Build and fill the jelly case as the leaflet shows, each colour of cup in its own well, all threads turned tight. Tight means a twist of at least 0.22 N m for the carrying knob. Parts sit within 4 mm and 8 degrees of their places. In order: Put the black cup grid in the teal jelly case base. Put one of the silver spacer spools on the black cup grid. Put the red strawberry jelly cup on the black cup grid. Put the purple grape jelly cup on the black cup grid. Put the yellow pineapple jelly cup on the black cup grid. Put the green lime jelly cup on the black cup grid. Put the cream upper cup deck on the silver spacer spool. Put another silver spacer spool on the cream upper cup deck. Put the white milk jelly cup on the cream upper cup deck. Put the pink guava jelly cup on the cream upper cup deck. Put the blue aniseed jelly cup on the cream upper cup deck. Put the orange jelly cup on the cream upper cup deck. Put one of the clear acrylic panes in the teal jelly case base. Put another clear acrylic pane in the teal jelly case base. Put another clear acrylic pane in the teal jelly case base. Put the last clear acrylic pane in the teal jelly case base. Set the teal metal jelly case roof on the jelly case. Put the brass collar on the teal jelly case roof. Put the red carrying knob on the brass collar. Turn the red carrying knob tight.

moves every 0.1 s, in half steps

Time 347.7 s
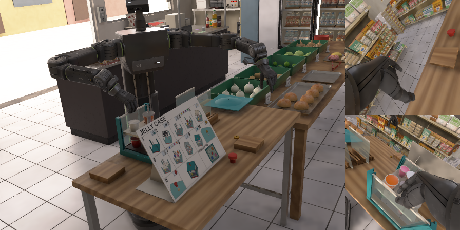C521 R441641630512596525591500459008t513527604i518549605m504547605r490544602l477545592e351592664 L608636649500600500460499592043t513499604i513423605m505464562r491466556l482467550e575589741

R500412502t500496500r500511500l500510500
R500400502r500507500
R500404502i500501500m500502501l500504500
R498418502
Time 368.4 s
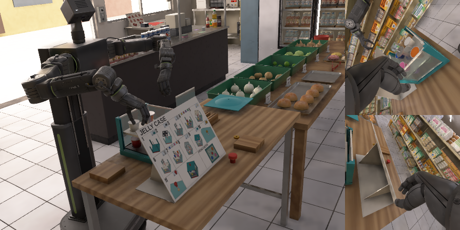C521 R460620534500600500600500506020t512523604i518556605m504556606r490556602l476557592e367587553 L485632654527596489544498590020t513477605i518444606m503444605r490444602l477443592e475586751

L529476573500454494500
L529486575500454494500
L531494575498454494500
L531498575498454494500
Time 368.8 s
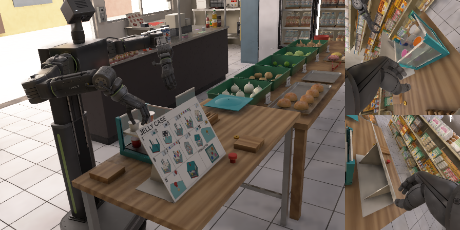C521 R460620534500600500600500506020t512523604i518556605m504556606r490556602l476557592e367587553 L490630667533594496518498598020t513477605i518444606m503444605r490444602l477443592e470583763

L531498575498454494500
L531498577500454494500
L531500577500452492500
L531504575500452492500
